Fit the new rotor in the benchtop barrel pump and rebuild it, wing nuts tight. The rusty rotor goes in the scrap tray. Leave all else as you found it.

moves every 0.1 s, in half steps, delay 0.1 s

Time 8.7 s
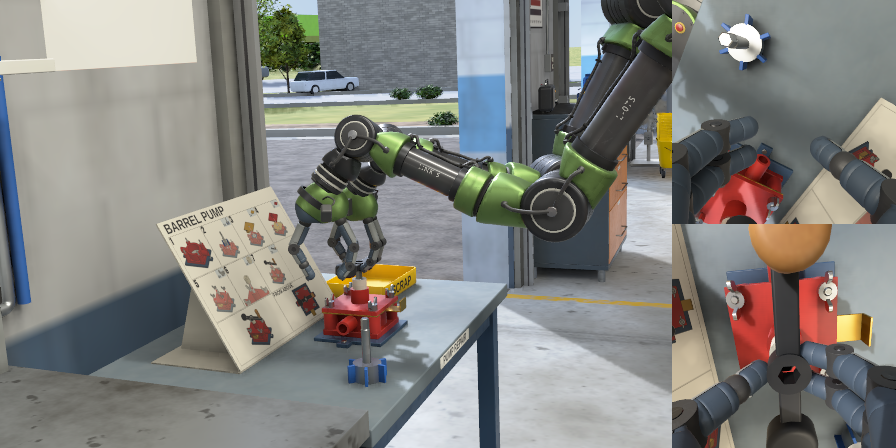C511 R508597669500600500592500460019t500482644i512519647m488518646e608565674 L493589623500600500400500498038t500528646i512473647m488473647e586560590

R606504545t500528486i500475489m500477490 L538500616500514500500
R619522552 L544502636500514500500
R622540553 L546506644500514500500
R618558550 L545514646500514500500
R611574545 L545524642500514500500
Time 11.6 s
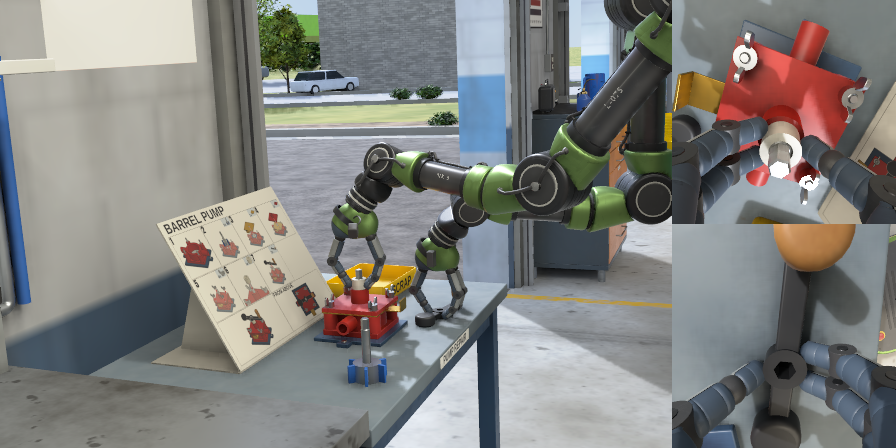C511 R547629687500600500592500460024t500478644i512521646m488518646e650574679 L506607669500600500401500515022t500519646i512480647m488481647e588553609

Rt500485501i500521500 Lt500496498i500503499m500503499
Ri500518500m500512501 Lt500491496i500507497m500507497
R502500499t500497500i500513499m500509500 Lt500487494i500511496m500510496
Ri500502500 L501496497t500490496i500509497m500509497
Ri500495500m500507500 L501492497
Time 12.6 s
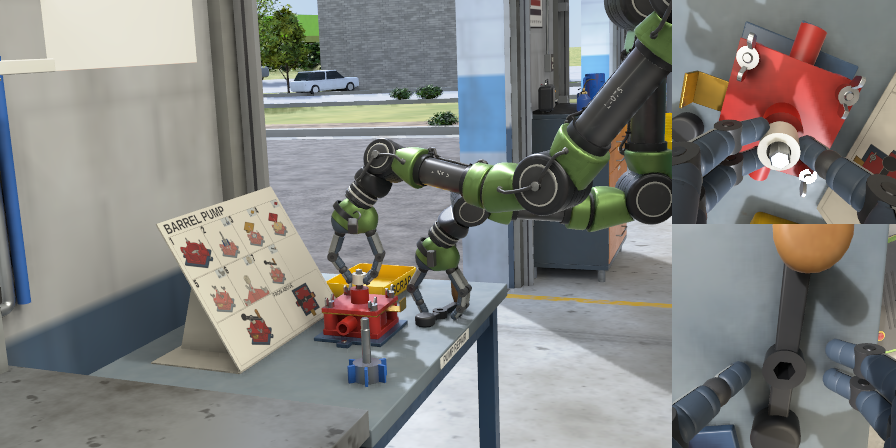C511 R547629687500600500592500460048t500470644i512537646m488533646e650574679 L506604669500600500401500515017t500516645i512481646m488482646e588553609

R501468497t500490502i500501501m500506501 L503444494
R501462497i500503501 L510444472
R500458496497502499500 L520454444
R495448491494514494500 L530478413
R489434483492524489500 L539504391
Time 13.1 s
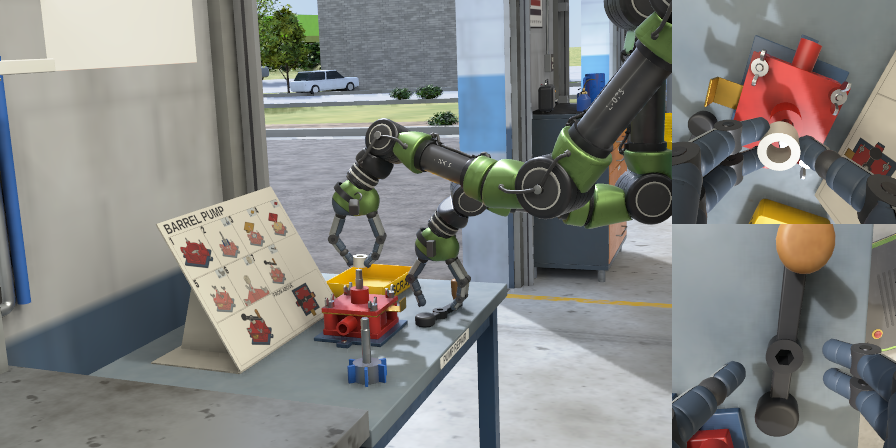C511 R547623687500600499591500459055t500463645i512536647m488536646e650574679 L508594665500600500401500515017t500516645i512481646m488483646e589555607

R472414465490534485500 L542532380t500488495i500511496m500510496
R458400448489538483500 L542552380t500487495i500512496m500511496
R444400430488540482500 L540570385
R438410420486540483500 L538580393t500492497i500508497m500507497
R439436421485542481500 L536592403
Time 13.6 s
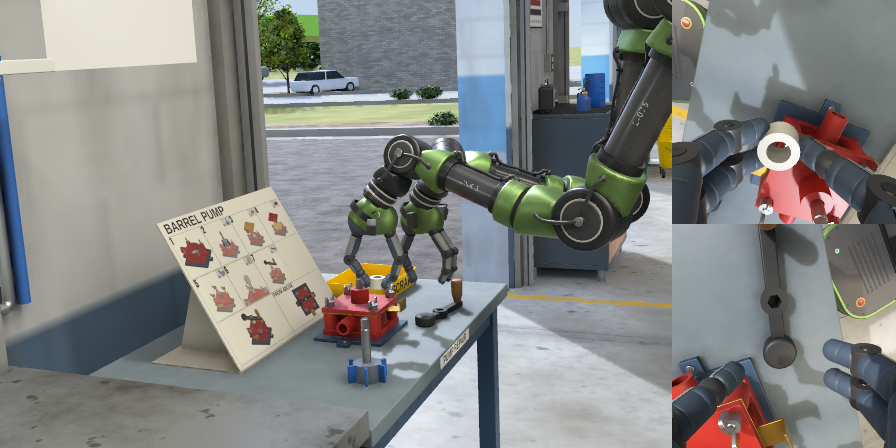C511 R541607679509599491579488441056t500463645i512536647m488536646e635573678 L515602643500600500401500515017t500516644i512481646m488483646e600565593

R448464433488540482500 L532598412
R466494455491528487500 L528596430
R481514474493516492500 L522588447
R494518489 L515578469
L508568485498500501500
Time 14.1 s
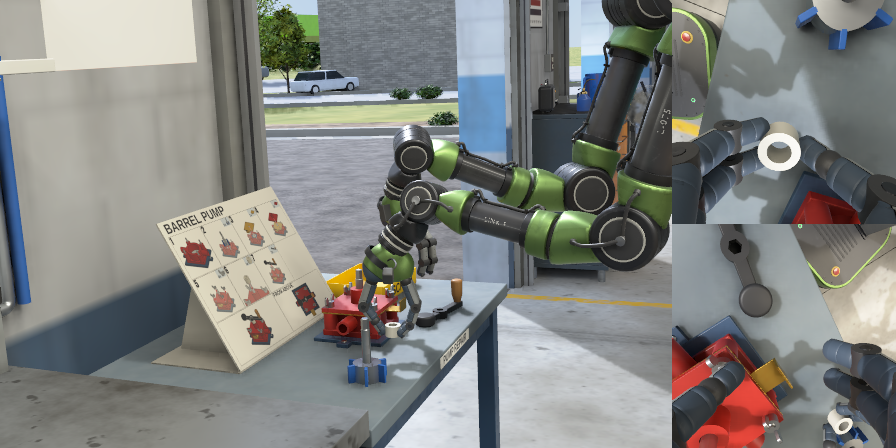C511 R532603668516597482564476427056t500463645i512536647m488536646e618569675 L520620628500600500401500515017t500517645i512481646m488483646e611571582

R503504501 L504552495
L502536499
L502520499
hold
hold
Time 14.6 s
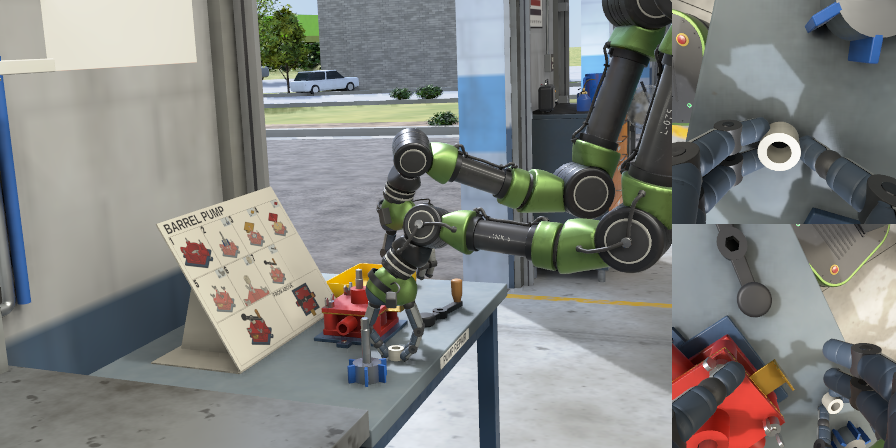C511 R532604668516597481564475427056t500463645i512536647m488536646e617569675 L521629627500600500401500515017t500517645i512481646m488483646e613571581

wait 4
L503500501
hold
hold
hold
R500514500 L503498501t500494498i500506498m500505498
R500530500502500499500 Lt500498500i500502500m500502500
R500540504 Lt500501500i500499500m500499500
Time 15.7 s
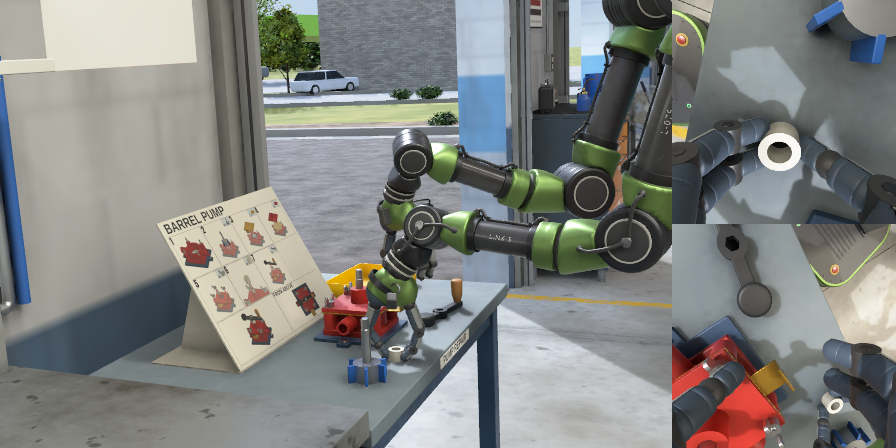C511 R532605668516597481564475427056t500463645i512536647m488536646e618569675 L521629627500600500401500515018t500517645i512481646m488482646e613571581

R500538509 L500496500t500502500i500498500m500498500
R496526518 Lt500503500i500497500m500497500
R489514526 Lt500504500i500496500m500496500
R472504529 L502494499t500513500i500488500m500487500
R457502526 L502490499t500516500i500486500m500485500
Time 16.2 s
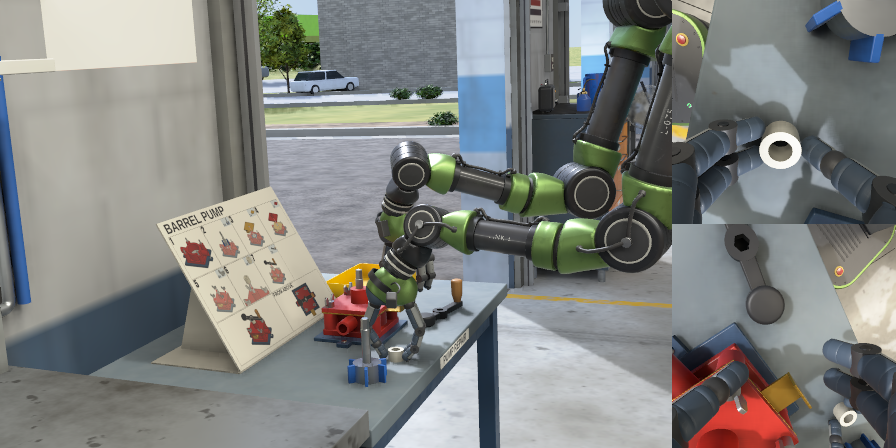C511 R531610670516597482563476427053t500466645i512536647m488536646e618569676 L521629627500600500401500515027t500521645i512477646m488478646e613571581

R446500504t500496500 L500480500
R447498478 L500472500t500507500
R467496452t500496500 L502464499
R494496439 L502458499502498499500
R527496445 L500448500501488493500
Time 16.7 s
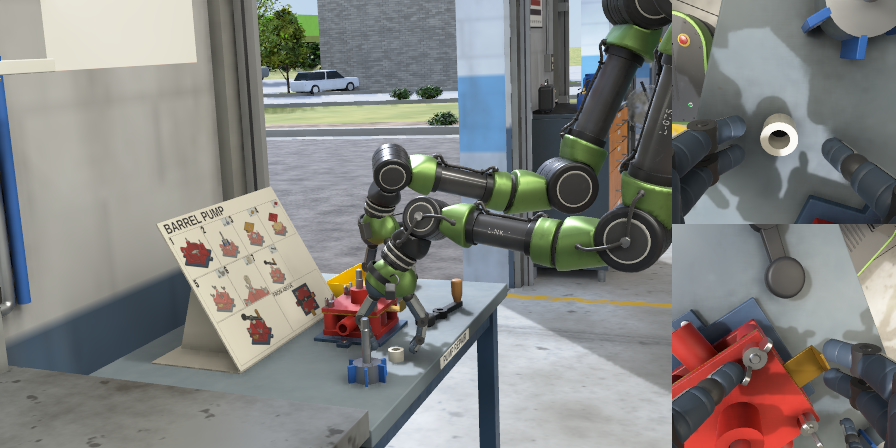C511 R523611669516597482563476426058t500460645i512536647m488536646e610566675 L521625628500600499401500515055t500536645i512465646m488465646e613571581

R552498461t500502500 L490432503501478486500
R561498492 L476410511501470481500
R558498523t500505500 L461392516502466478500
R536500551t500506500 L444386523501464477500
R512498564 L437394527501462477500
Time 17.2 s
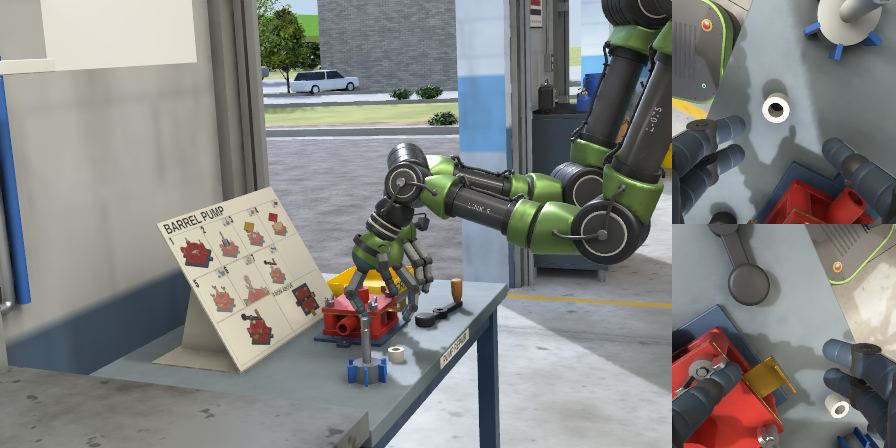C511 R531610665516597482564476427056t500463645i512536647m488536646e618569675 L516608629511599502401511497055t500536645i512464646m488464646e601567587

R481500558t500502501 L437416527501462477500
R457500542 L446442522500464479500
R442500511t500496501 L463466515500474484500
R444498480t500495500
R464498451t500495500
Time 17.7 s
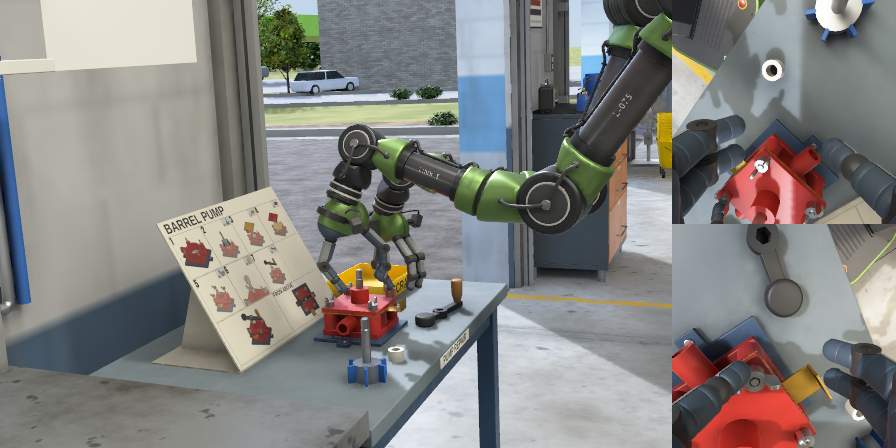C511 R525610672516597482563475427053t500465646i512536647m488536646e612567676 L506596634523597506406524477055t500536645i512464646m488464646e585557595

R491496437t500496500
R524496444
R550496462
R561498492t500502500
R557498521t500504500
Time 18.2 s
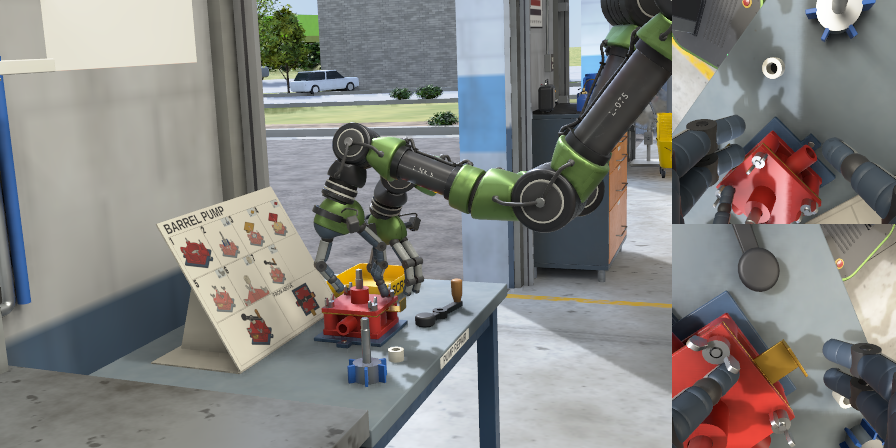C511 R527610663516597482564476427060t500459646i512536647m488536646e612567673 L506596634524597506406524476055t500536645i512464646m488464646e584557595

R538500550t500505500
R512500564
R481500558
R457502542t500498500
R442500511
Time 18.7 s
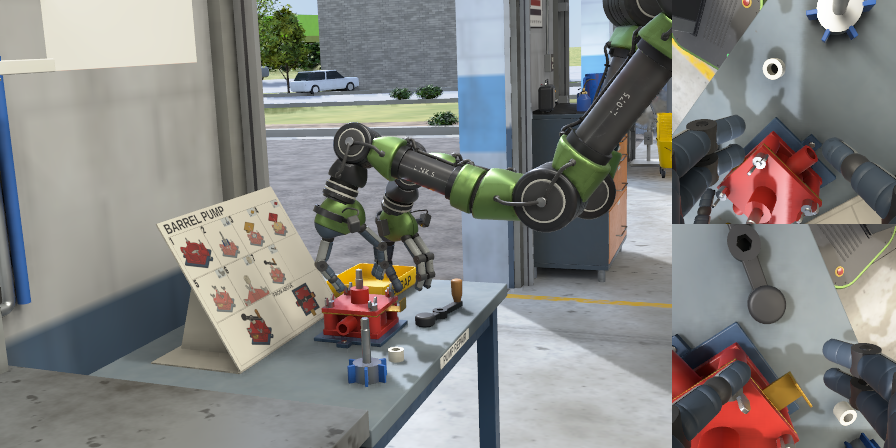C511 R531610671516597482564476427052t500467646i512536647m488536646e618569676 L506596633523597506406524476055t500536645i512464646m488464646e584557595

R442498481t500496500
R464498454t500496500
R490496439t500497500
R524496444
R549496460
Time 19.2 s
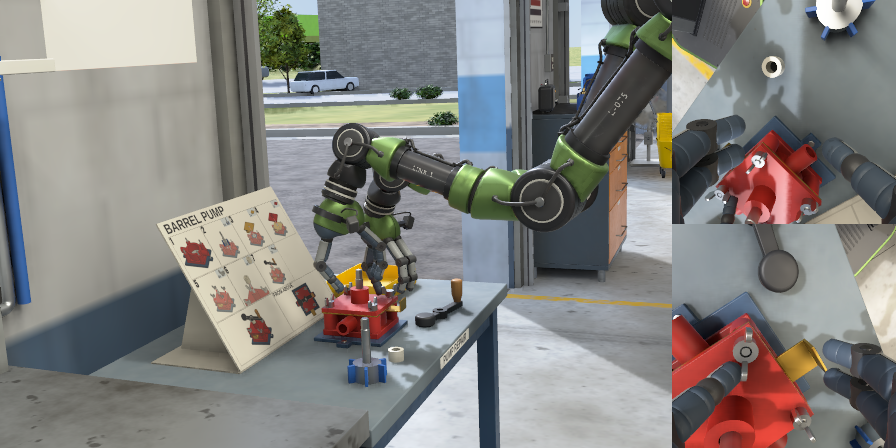C511 R523610667516597482563476426058t500460646i512536647m488536646e610566675 L506596634524597506406524476055t500536645i512464646m488464646e584557595

R561498490
R557498521t500504499
R537500548
R514500563t500503499
R483500557t500502500
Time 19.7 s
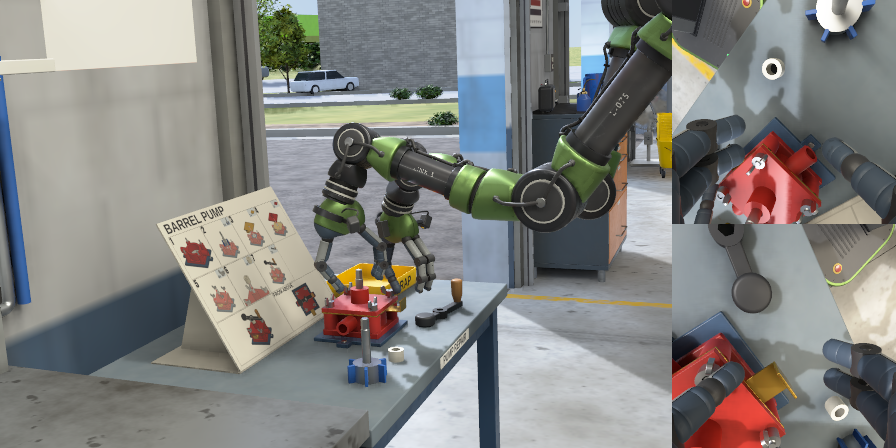C511 R531609666516597482564476427055t500464645i512536647m488536646e618569675 L506596633524597506406524476055t500536645i512464646m488464646e584557595

R459502542t500499501
R447500515t500498501
R450498491t500498501
R467498472
R483496468
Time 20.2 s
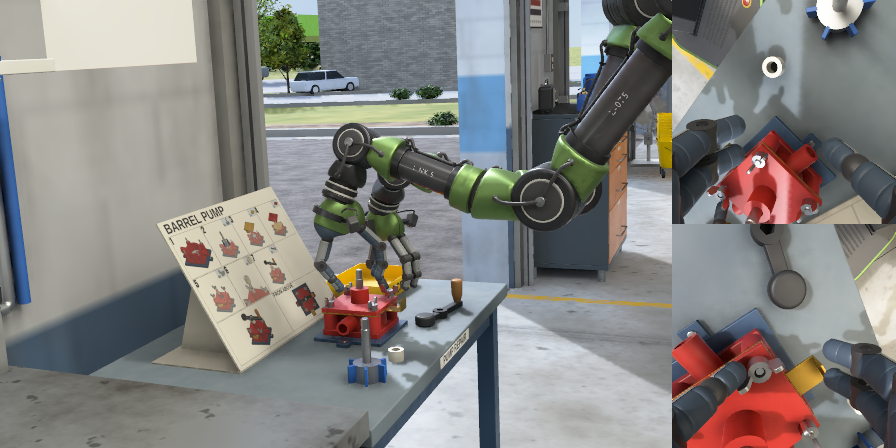C511 R524610671516597482563475427055t500463646i512536647m488536646e611566676 L506596634524597506406524476055t500536645i512464646m488464646e584557595

R494496476
hold
hold
hold
hold
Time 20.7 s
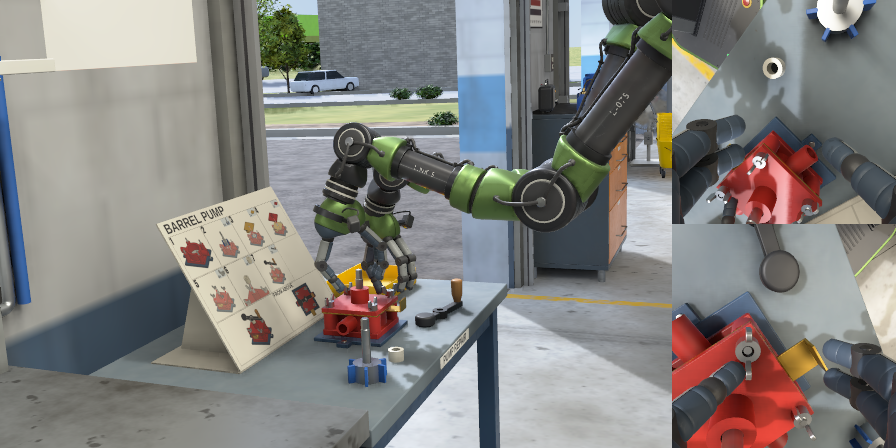C511 R523610668516597482563476427056t500463646i512536647m488536646e610566675 L506596634523597506406524476055t500536645i512464646m488464646e584557595

hold
R499502514502500504500t500504500i500496500m500496500
R496506530506500506500t500505500i500495500m500495500
R496512539513500511500t500505500i500495500
R497514536517500516500t500505500i500495500m500495500
R500516525526500522500t500505500i500495500m500495500
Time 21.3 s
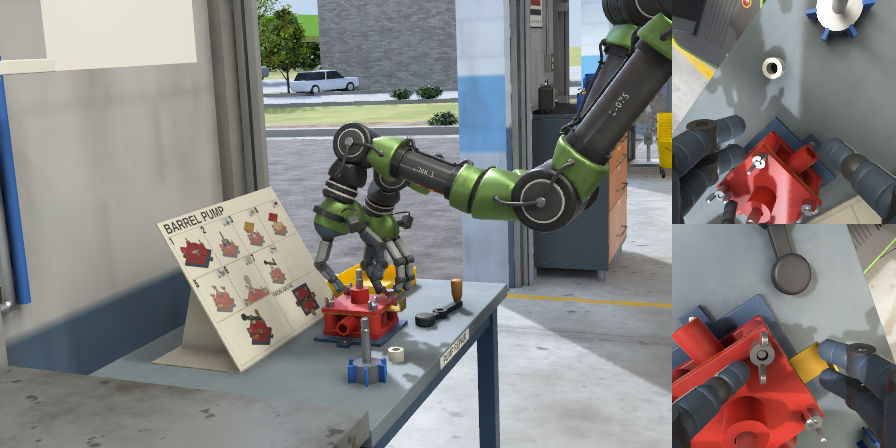C511 R522611672514598484564479426048t500467646i512532647m488532646e610566675 L506596634524597506406524476055t500536645i512464646m488464646e584557595

R503514510529500525500t500506500i500495500m500495500
R505510502525500521500t500506500i500495500m500495500
Rt500506500i500495500m500495500
Rt500506500i500495500m500496500
Rt500506500i500495500m500496500
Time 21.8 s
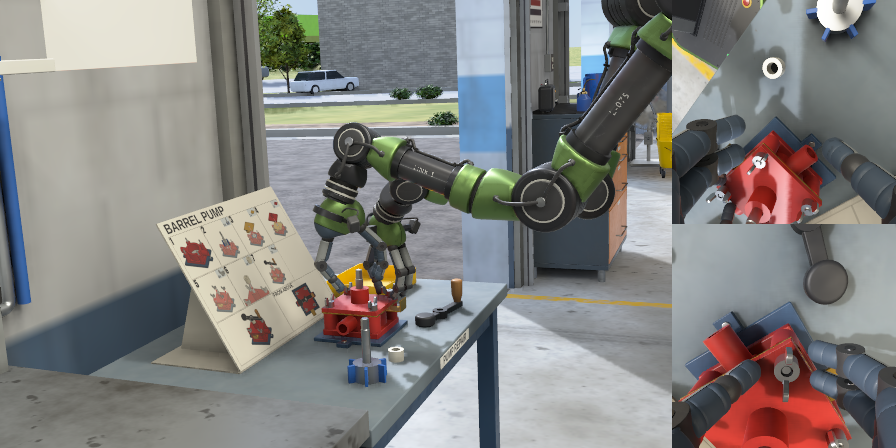C511 R521613675501600499565499424033t500475646i512525647m488525646e617569674 L506596634524597506406524476055t500536645i512464646m488464646e584557595

Rt500506500i500495500m500496500
Rt500506500i500495500m500496500
Rt500506500i500495500m500496500
Rt500506500i500495500m500496500
Rt500506500i500495500m500496500
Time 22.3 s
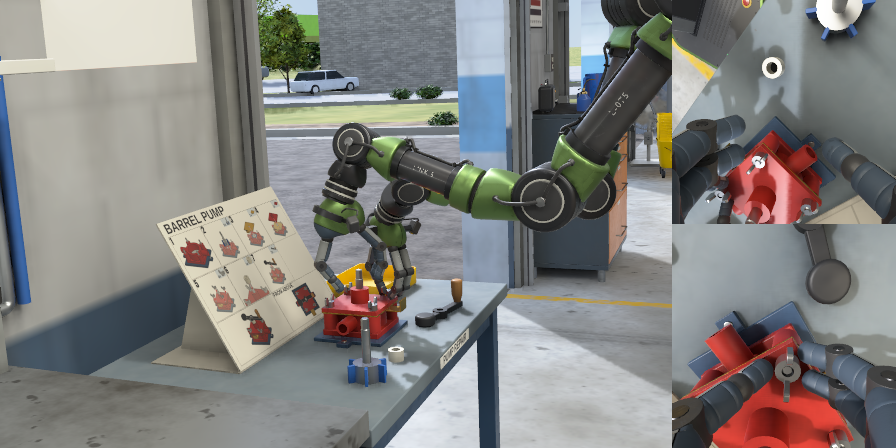C511 R521613675500600500565500424017t500484646i512518647m488519646e618569674 L506596634524597506406524476055t500536645i512464646m488464646e584557595

Rt500501500i500495500m500496500
Ri500495500m500496500
Rt500500499i500500499m500496500
Ri500500499m500496500
Rm500495500 L502498499
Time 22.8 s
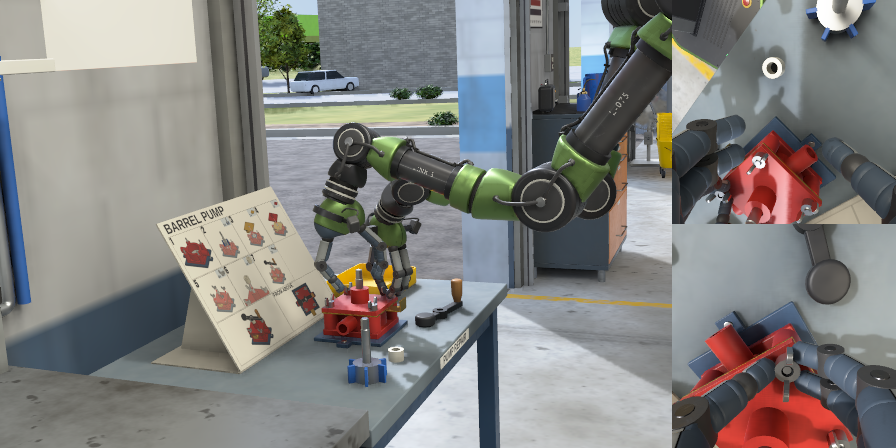C511 R521613675500600500565500424011t500486646i512514647m488514646e618569674 L506596634524597506406524476055t500536645i512464646m488464646e584557595

R502496499t500502499i500499500m500500499
R502494499t500507497i500495498m500497498
R502490499t500512495i500491497m500493497
R502488499t500513494i500489496m500491497
R502482499m500491497
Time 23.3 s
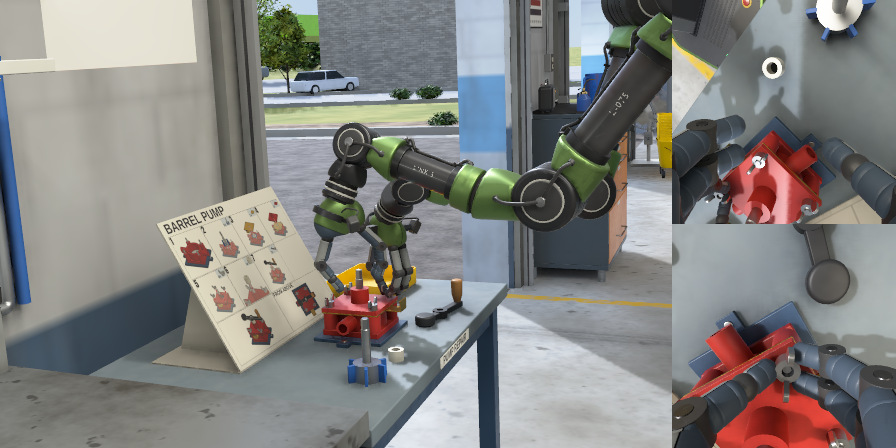C511 R521613675500600500565500424008t500488645i512514646m488512646e618569674 L506596634524597506406524476055t500536645i512464646m488464646e584557595

R503476501t500512495i500489496 L504498503
R509472513 L510498515
R518474529 L519500535
R530494552i500488495m500491496 L529500562
R539518572t500512495 L538502584
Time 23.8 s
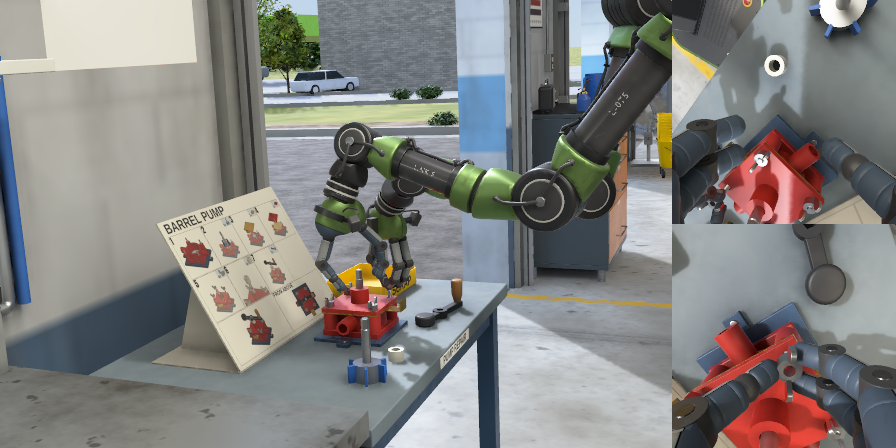C511 R522609676500600500565500424006t500489644i512514646m488511646e618569675 L507596635524597506406524476055t500536645i512464646m488464646e585557596

R544546581i500487495 L544508594
R542564577 L544514594
R536572562 L538520579
R526572545 L529526562
R517566527 L519530535
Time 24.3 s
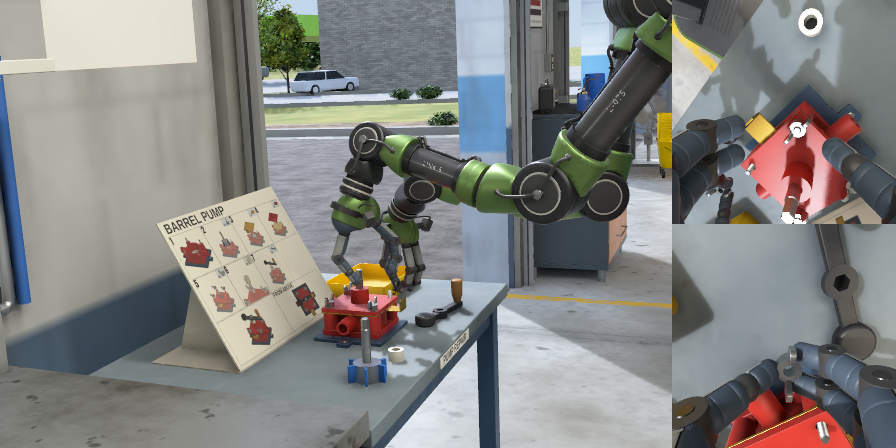C511 R529617690500600500565500424006t500489644i512513646m488510645e627572678 L514598652523597506406524476055t500536645i512464646m488464646e587555603

R508560511 L511532517
R505548504 L505524504
R502536499
R502520499
hold
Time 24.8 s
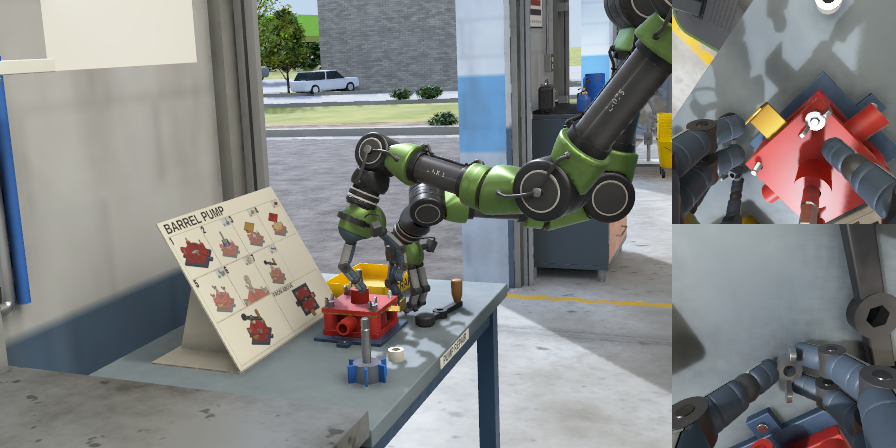C511 R531629694500600500565500424006t500489644i512513646m488510645e629572679 L516603657524597506406524476055t500536645i512464646m488464646e588555605

hold
hold
Rt500509497i500490496m500494498
R502498499t500503499i500497499m500498499
R502494499t500499500i500501500m500501500
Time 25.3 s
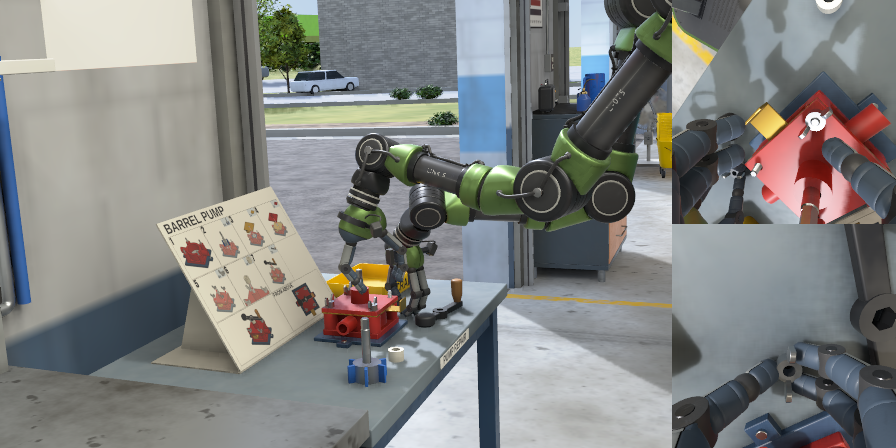C511 R531629694500600500565500424006t500488645i512513646m488511645e629572679 L516604657524597506406524476055t500536645i512464646m488464646e588555605

R502490499t500498500i500502500m500502500 L502500499
R504478498t500497500i500503500m500503500 L502514499
R504468498t500496500i500504500m500504500 L503530496
R503462496t500487500i500513500m500514500 L503540494
R501458497t500480500i500519500m500521501 L505538488
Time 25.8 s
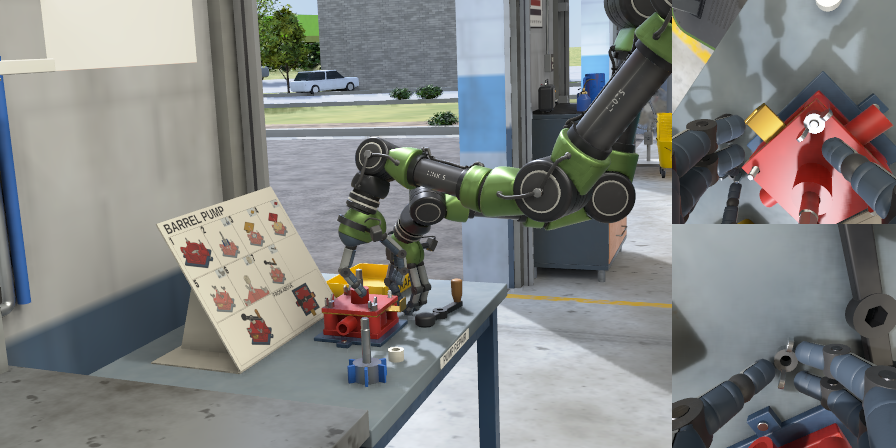C511 R531626694500600500565500424015t500484645i512518646m488515646e629572679 L516606657524597506406524476055t500536645i512464646m488464646e588555605

R497450499495498496500t500479500i500519500m500522501 L507526480
R495438503491496491500t500485500 L513514470
R486416508486494487500 L530504468
R479396511483492484500 L547500473
R469386514483492484500 L558500494
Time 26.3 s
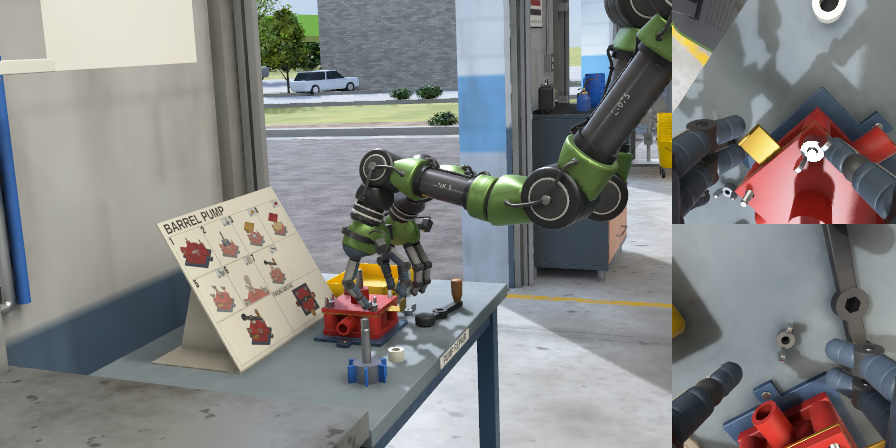C511 R530615694504600496567494426060t500461645i512538647m488538647e626572680 L518610653523597506406524476056t500538645i512464646m488464646e590558602

R466390516483492484500i500501500 L556498520
R464410517483492484500 L536498546
R468434517485494485500 L510498561
R478460514489496488500 L478496555500500500500t500496500
L453496539
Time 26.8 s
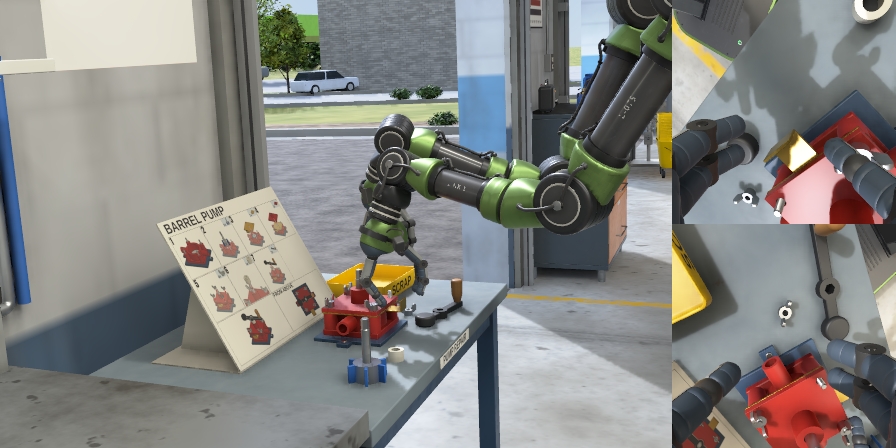C511 R523597697515598485569479431061t500460645i512539646m488539647e610566683 L526611657523597506406524476056t500537645i512464646m488464646e595560602

R495492503496498497500 L442496511
R500498500 L443498479
L464498451t500504501
L493498436t500505501
L526498443t500505501
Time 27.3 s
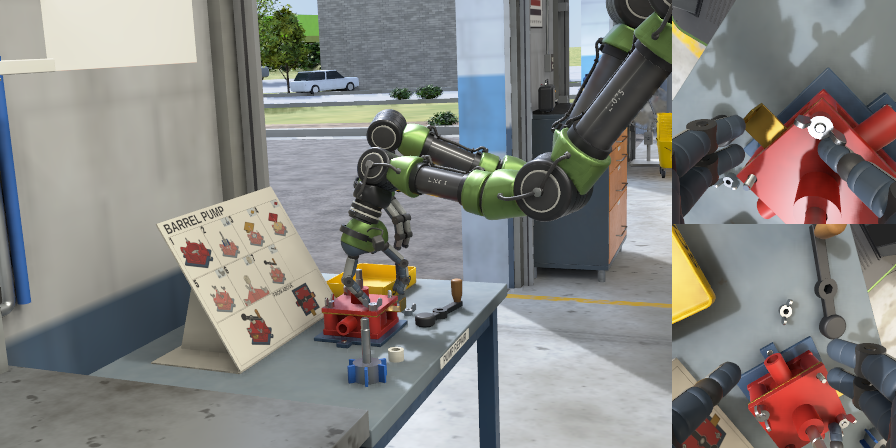C511 R522596698517597483569476432061t500460645i512539646m488539647e607564685 L516610656523597506406524476054t500535646i512464646m488464646e589556604

L551498459t500504500
L561498492
L557498521
L536498549t500497500
L510498561t500495500
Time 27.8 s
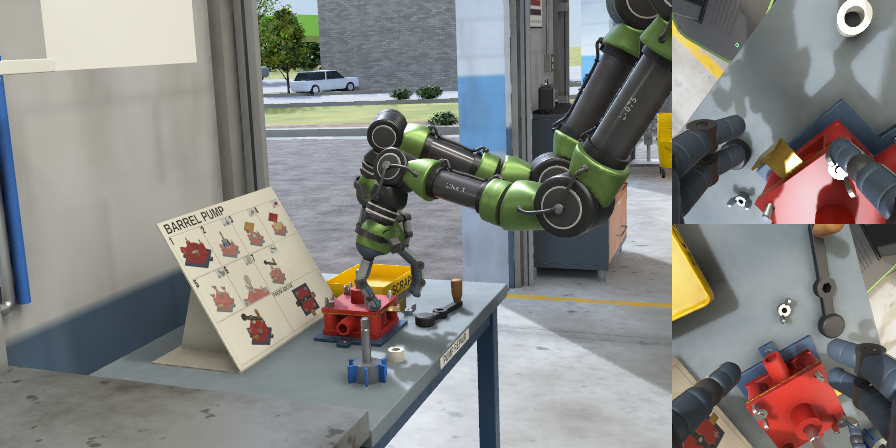C511 R522596698517597483569476432061t500460645i512539646m488539647e607564684 L525610653523597506406524476060t500542646i512464646m488464646e595561600

L477496558
L451498540t500497499
L439498510
L443498479t500502500
L464498451
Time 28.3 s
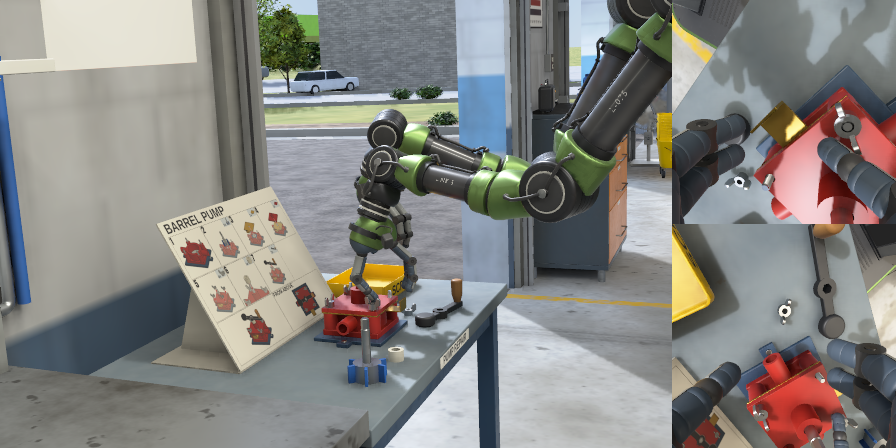C511 R523596698517597483569476432061t500460645i512539646m488539647e607564684 L520610661523597506406524476051t500533645i512464646m488464646e590556606

L494498438t500505501
L526496443
L551496459t500504500
L561498492t500502500
L557498521
